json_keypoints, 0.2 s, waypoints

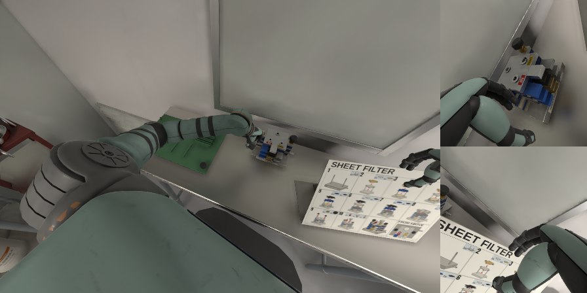R 444 -270 337, 0 -1 -100, 100 1 0, 45, tips 13 10 104, 18 67 105, 3 68 105. L 471 131 155, 0 0 -100, -94 35 0, 46, tips 13 -10 104, 18 -68 105, 3 -68 105. Base. Head 33 54. Camera 56 39 674, 50 32 -81, 54 -84 0
{"right": {"points": [443.9, -268.8, 456.8, 411.7, -270.3, 336.8, 476.2, -269.8, 336.8], "thumb": [13.1, 10.5, 104.0], "index": [18.1, 67.2, 104.9], "middle": [3.2, 68.1, 105.2]}, "left": {"points": [470.0, 131.0, 275.4, 439.7, 142.6, 155.3, 501.3, 119.9, 155.5], "thumb": [13.0, -10.0, 104.4], "index": [17.9, -68.2, 105.2], "middle": [3.0, -68.3, 105.0]}, "base": [0.0, 0.0, 0.000], "head": [0.568, 0.934]}

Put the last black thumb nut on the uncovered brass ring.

{"right": {"points": [443.9, -269.2, 456.7, 411.3, -270.8, 336.7, 476.7, -270.3, 336.7], "middle": [2.9, 68.3, 105.4]}, "left": {"points": [439.4, 168.8, 261.0, 407.9, 180.3, 141.2, 469.5, 158.2, 140.8], "thumb": [13.0, -10.8, 104.4], "index": [17.9, -68.4, 105.3], "middle": [3.1, -68.4, 105.0]}, "head": [0.567, 0.934]}
